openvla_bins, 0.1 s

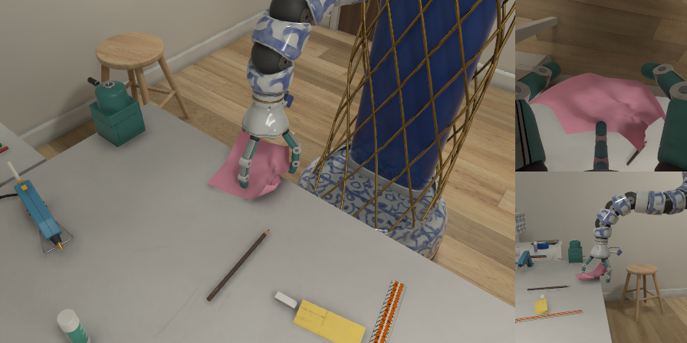R 8 -13 899, -7 79 61, 49 56 -67, 112, tips 0 -63 147, 54 31 147, -58 34 145. Camera 618, 1 -72 -69

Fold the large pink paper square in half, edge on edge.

127 128 127 129 128 128 193 128 125 128 129 128 128 128 128 128
